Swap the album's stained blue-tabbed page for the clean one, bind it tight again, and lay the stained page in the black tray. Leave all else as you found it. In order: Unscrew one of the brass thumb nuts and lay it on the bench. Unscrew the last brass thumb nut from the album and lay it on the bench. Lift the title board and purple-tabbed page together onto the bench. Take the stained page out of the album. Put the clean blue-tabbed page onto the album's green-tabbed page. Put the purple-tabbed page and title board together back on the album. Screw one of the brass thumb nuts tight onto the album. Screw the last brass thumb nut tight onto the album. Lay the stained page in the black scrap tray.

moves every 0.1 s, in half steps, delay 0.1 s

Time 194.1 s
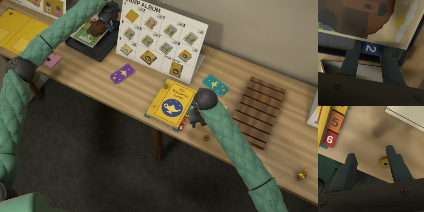C563 R538785371500600501591500541046e590751256 L430784514501600500553500585031e344748422

R529532456498440499500
R512516480498474499500
hold
hold
R498496499500500500500
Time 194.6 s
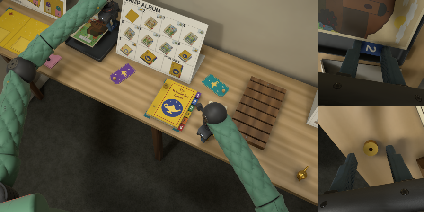C563 R543791364500600500571500571046e591753249 L430784514501600500553500585031e344748422

R499496498
R499500498e498496508 Le522494504
R496512499
R496524501
R496530499
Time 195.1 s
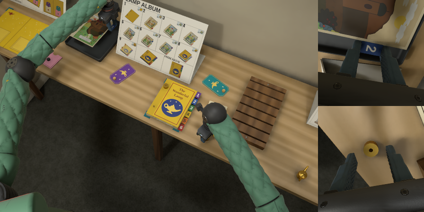C563 R543794364500600500571500571046e591753248 L430784514501600500553500585031e344747422

R500520500
hold
R499500498
R496496499500500500460
R498498499500500500460
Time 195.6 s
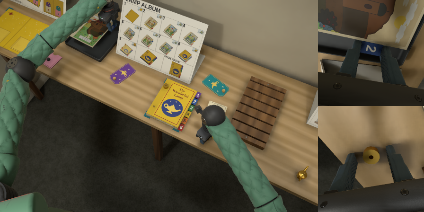C563 R543797364500600500571500571046e591754248 L430784514501600500553500585031e344747422

R498498499500500500460
hold
R499496498500500500475
hold
hold
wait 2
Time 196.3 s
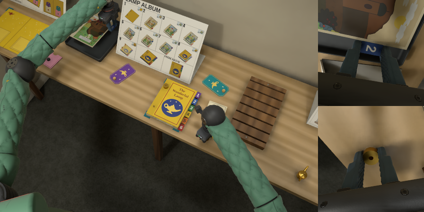C563 R543797364500600500571500571022e591754248 L430784514501600500553500585031e344747422

hold
R498496499
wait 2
R498496499
R498484499
R496468501500492500500
R483448508502456501500
R468436518500414500500
R452434528500392500500
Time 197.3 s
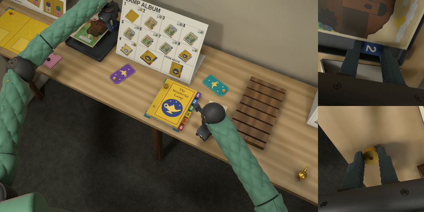C563 R540790366500600500555500584022e591752252 L430784514501600500553500585031e344747422

R442444535500386500500e483484574
R430464542500388500500e478490583
R418482547500390500500e471498596
R407494555500386500500e464504604
R407494557500388500500e460504603
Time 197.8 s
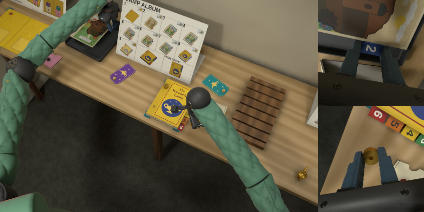C563 R523780377500600499458501591022e585748273 L430784514501600500553500585031e344747422

R407496555502390501500e457506598
R405500556502388501500e453510599
R407496557502388501500e447508599
R407496555500390500500e443506598
R405496554500388500500e440502593
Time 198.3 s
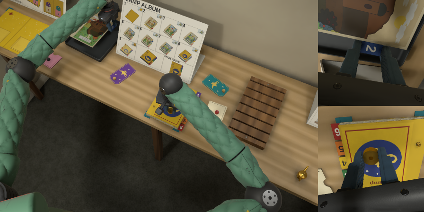C563 R499780393500600499401500513022e574748297 L430784514501600500553500585031e344746422

R412500552500394500500
R445494534501432502500
R481500509502474501500
hold
hold
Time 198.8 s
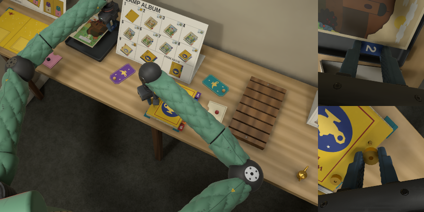C563 R485780402500600500411500454022e566748308 L430784514501600500553500585031e344746422

hold
hold
R499524496
R502548494
R502548494
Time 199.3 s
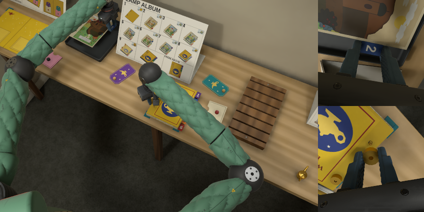C563 R484783402500600500411500455022e567750308 L430784514501600500553500585031e343746422

R501524496
R499510498
R501508498
hold
hold
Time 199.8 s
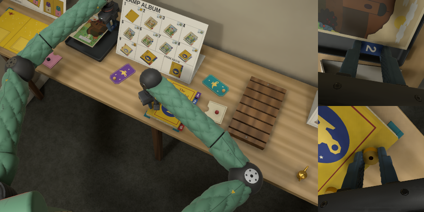C563 R485790401500600500411500455022e567753307 L430784514501600500553500585031e343746422

hold
R501498498500546500500
R501498498500592500500
R501498498500614500500
R501498498500614500500
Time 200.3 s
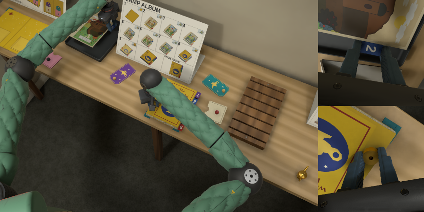C563 R485790401500600500400500494022e567754308 L430784514501600500553500585031e344746422

R501498498500616500500
R501498498500616500500
R501498498500616500500
R501498498500616500500
R501498498500616500500
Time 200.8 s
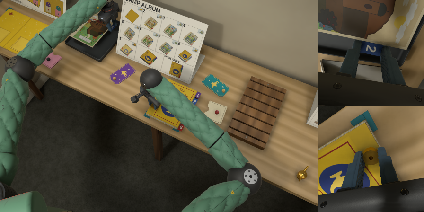C563 R485790401500600499445500584022e566756308 L430784514501600500553500585031e344746422

R501498496501614498500
R501498496501616498500
R501498496500618500500
R501498496500616500500
R501498496500614500500
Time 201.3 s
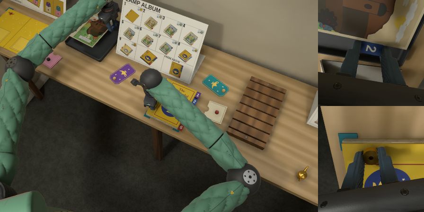C563 R485790401500600500544500590022e566758308 L430784514501600500553500585031e343746422

R501498496500616500500
R501498496500618500500
R501498496500616500500
R501498496500614500500
R501498496500616500500e495512505
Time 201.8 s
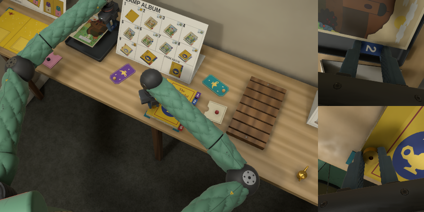C563 R485790401500600500600500507022e566760308 L430784514501600500553500585031e343746422

R499498496498616499500
R499498496498616499500
R499498496500614500500
R499498496500616500500
R499498496500616500500
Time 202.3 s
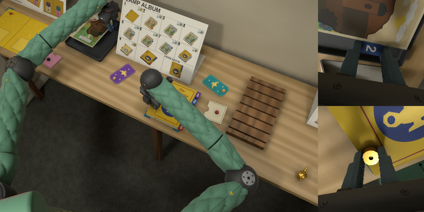C563 R485790401500600500557500418022e565762308 L430784514501600500553500585031e343746422

R499498498500616500500
R499498498500618500500
R499498498500616500500
R499498498500582500500
R499500498500536500515
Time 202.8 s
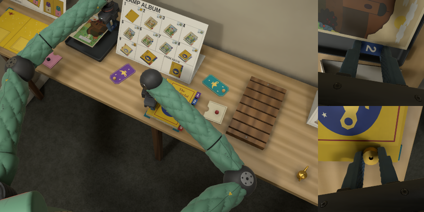C563 R485790401500600500459500409022e564765308 L430784514501600500553500585031e343746422

R499500498500510500511
hold
R501496498
R501496498500498500500
R501496496500466500500
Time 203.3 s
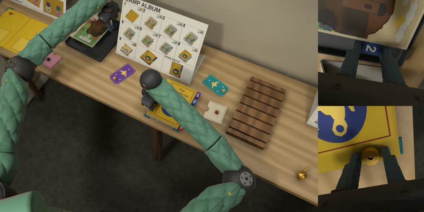C563 R485790401500600500452500413033e564765309 L430784514501600500553500585031e343746422

R501496496499424502500
R501496498499396502500
R501496498500388500500
R501498498500388500500
R501496498500388500500
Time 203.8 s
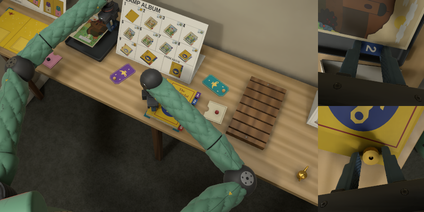C563 R485790401500600499524499403033e565763308 L430784514501600500553500585031e343746422

R501496498502386501500
R501496496502388501500
R501498496500388500500
R501496498500388500500
R501496498499388502500
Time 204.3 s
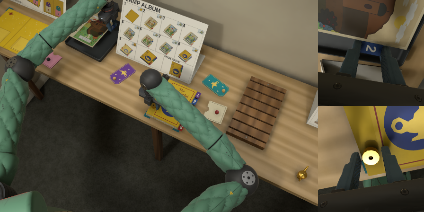C563 R485790401501600500595499468033e566760308 L430784514501600500553500585031e343746422

R501496498499386502500
R501496496500386500500
R501496496502388501500
R501498498500388500500
R501498498500388500500
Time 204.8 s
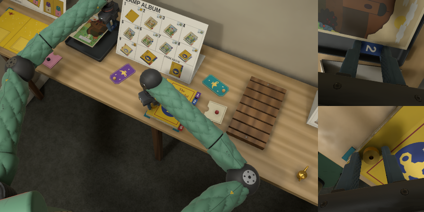C563 R485790401500600500577500564033e566758308 L430784514501600500553500585031e343746422

R499498498499386502500
R501496496499388502500
R501496498500388500500
R501496498500388500500
R499496498500388500500
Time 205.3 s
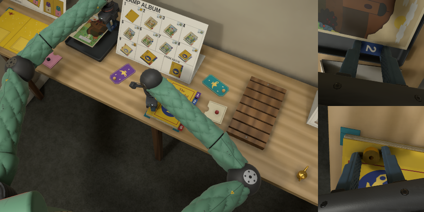C563 R485790401500600500487501599033e566756308 L430784514501600500553500585031e343746422

R501496498499386502500
R501496498499388502500
R501498496500386500500
R501498496502388501500
R501496498500386500500
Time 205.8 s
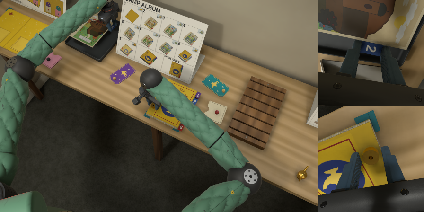C563 R485790401500600500409500542033e567755307 L430784514501600500553500585031e343746422

R501496498500402500500
R499496498500444500500
R501498498
hold
hold
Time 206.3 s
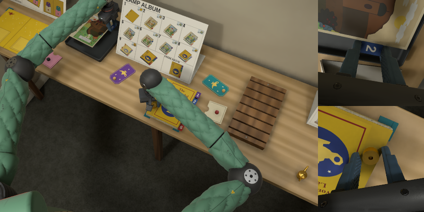C563 R485790401500600500401500488033e567754308 L430784514501600500553500585031e343746422

hold
hold
R501498496
hold
hold
R501496496
hold
R501496498500500500483
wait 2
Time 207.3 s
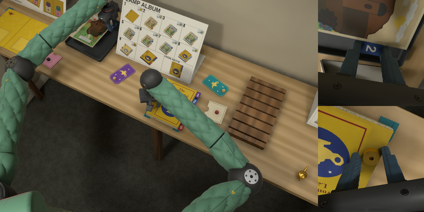C563 R485790401500600499401500489024e567754307 L430784514501600500553500585031e343746422

hold
R501498496500502500500
R501498496500536500500
R501498496500580500490
R501498498500606500500
R501498498500612500500
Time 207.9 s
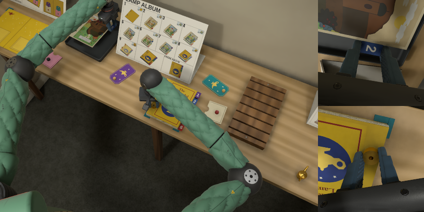C563 R485790401500600499403500524023e567755307 L430784514501600500553500585031e343746422

R501498498500614500500
R501498496501614498500
R501498496501612498500
R501498496500614500500e497506503
R501498496500614500500
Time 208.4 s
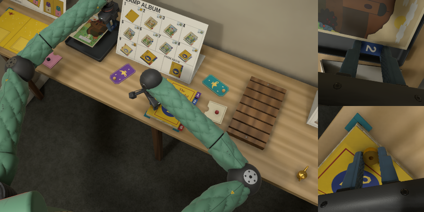C563 R485790401500600500469500595023e567756308 L430784514501600500553500585031e343746422

R501498496500612500500
R501498496500612500500
R501498496500614500500
R501498496500614500500
R501498496500610500500
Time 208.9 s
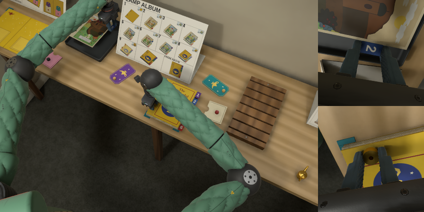C563 R485790401500600500565500576023e566757307 L430784514501600500553500585031e343746422

R501498496500610500500
R501498496498612499500
R501498498498614499500
R501498498500614500500
R501498498501612498500
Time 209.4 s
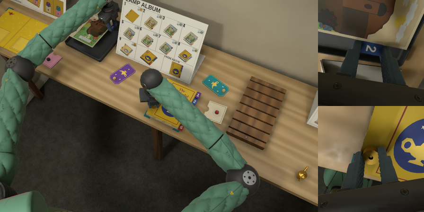C563 R485790401500600499599500486022e566760308 L430784514501600500553500585031e343746422

R501498498501612498500
R501498498500610500500
R501498498500614500500
R501498496500612500500
R501498498500612500500
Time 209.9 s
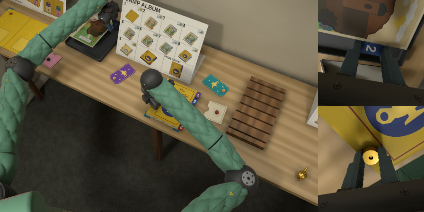C563 R485790401500600500542500409022e565762308 L430784514501600500553500585031e343746422

R501498498500614500500
R501498498500614500500
R501498498500592500500
R501498498500550500500
R501498498500516500515
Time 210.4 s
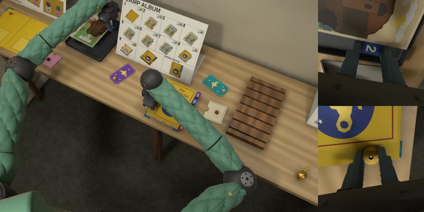C563 R485790401500600500454500411022e565765308 L430784514501600500553500585031e343746422

R501498498500502500511
hold
hold
R499496496500478500500
R499496496500436500500
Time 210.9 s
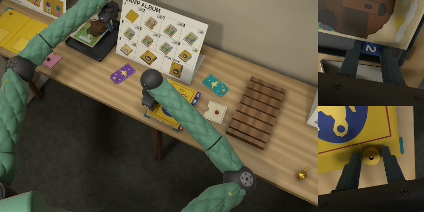C563 R485791401500600500452500412033e565765308 L430784514501600500553500585031e343746422

R501496498500404500500
R501498498500392500500
R501498496500388500500
R501496496500386500500
R501494498500386500500
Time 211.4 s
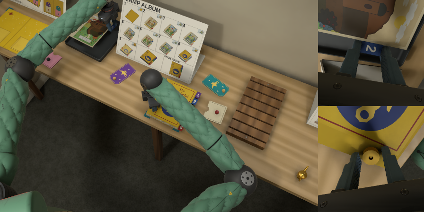C563 R485791401500600499538499408033e565762308 L430784514501600500553500585031e343746422

R501496498500390500500
R501498498499386502500
R501498496499388502500
R501496498502386501500
R501496498502386501500
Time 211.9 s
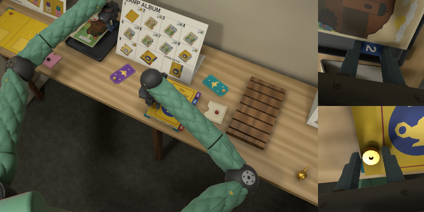C563 R485790401500600499598500482033e566760308 L430784514501600500553500585031e343746422

R501496498500388500500
R501496496500390500500
R501496498499388502500
R501498498499384502500
R501498498500386500500
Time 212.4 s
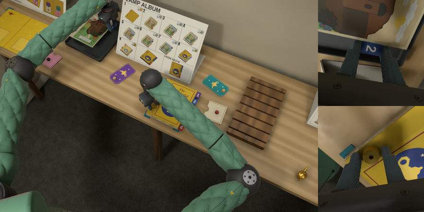C563 R485790401500600499567500574033e566757308 L430784514501600500553500585031e343746422

R501498496502388501500
R501496496499390502500
R501496498499386502500
R499496498500388500500
R499496498500388500500
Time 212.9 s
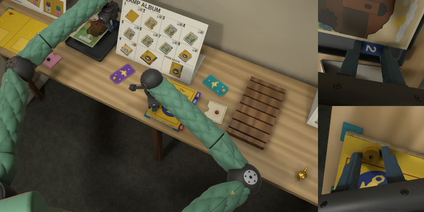C563 R485790401500600499473500596033e567756307 L430784514501600500553500585031e343746422

R501496498500388500500
R501496498500388500500
R501498496500386500500
R501498496499388502500
R501498498499394502483
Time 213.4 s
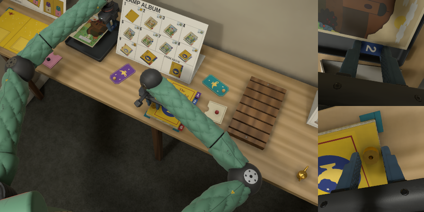C563 R485790401500600499404501528033e567754307 L430784514501600500553500585031e343746422

R501496498502432501500
hold
R501496498500496500500
hold
hold
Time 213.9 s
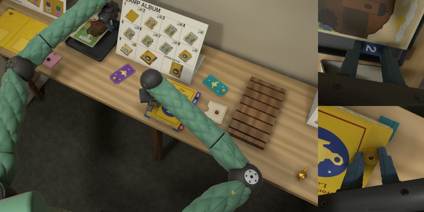C563 R485790401500600499401500488023e567754307 L430784514501600500553500585031e343746422

R501496498500508500500
R501496498500546500490
R501496498500586500500
R501496498500606500500
R501496498501610498500
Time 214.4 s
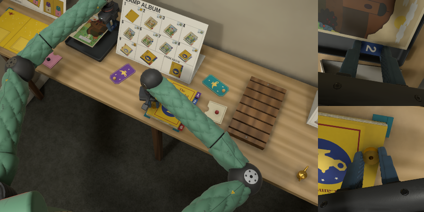C563 R485790401500600499404500529023e567755307 L430784514501600500553500585031e343746422

R501496498501612498500
R501498496501612498500
R501498496500614500500e497506503
R501498496500614500500
R501498496500614500500
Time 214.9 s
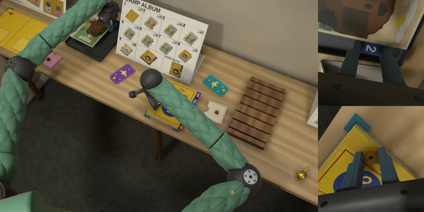C563 R485790401500600500473500596023e567755307 L430784514501600500553500585031e343746422

R501498496500614500500
R501498496500612500500
R501498496500612500500
R501498496500612500500
R501498496500614500500
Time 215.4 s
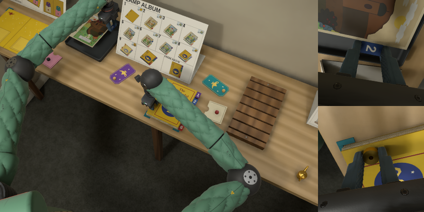C563 R485790401500600500567500574023e566757307 L430784514501600500553500585031e343746422

R501498496498612499500
R501498496498612499500
R499498496500612500500
R499498496501612498500
R501498496500614500500
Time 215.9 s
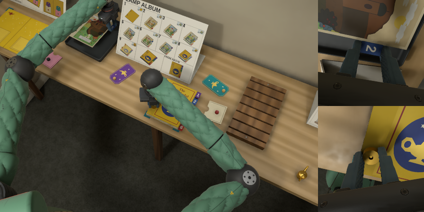C563 R485790401500600500598500482023e566760308 L430784514501600500553500585031e343746422

R501498496500612500500
R501498496500614500500
R501498496500614500500
R499498496500614500500
R499498498500614500500
